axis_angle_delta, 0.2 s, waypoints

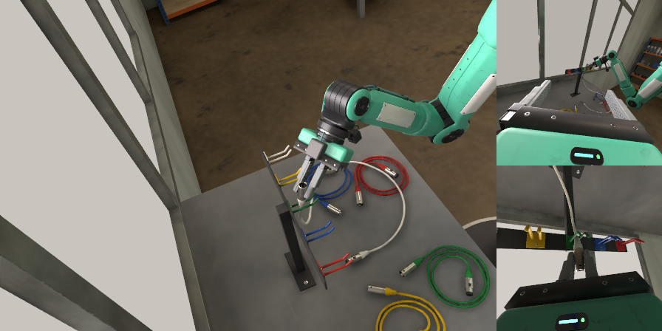R 456 -543 1165, 75 -17 -64, 17 98 -6, 18. L 482 30 1287, 11 -99 -8, -99 -11 3, 110. Camera 862 -234 1882, -44 -49 -76, -53 82 -22

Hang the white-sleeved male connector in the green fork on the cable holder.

right position: -0.1 -0.1 0.0; rotation: -0.55 0.36 -0.75 0.2; gripper: 0.0
left position: 0.0 0.0 0.0; rotation: -0.36 -0.93 -0.08 0.1
